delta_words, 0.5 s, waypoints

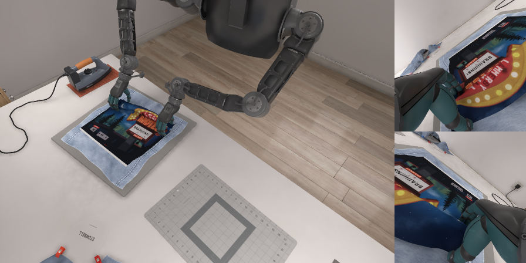R -384 958 975, -3 100 -3, -59 -4 -81, 66, tips 15 6 124, 21 88 126, 4 87 125, -12 87 122. L -145 958 821, -1 100 -3, 59 3 81, 66, tips 15 -7 124, 21 -88 125, 4 -88 125, -12 -88 121. Base. Camera 986, 1 77 64, 100 -1 0

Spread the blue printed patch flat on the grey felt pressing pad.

R left 4 up 43 near 8 tipaway 0 open 1t500500500i500500500m500500500r500500500 L left 8 up 40 near 5 cw 3 open 2t499502500r500500500 B500500500
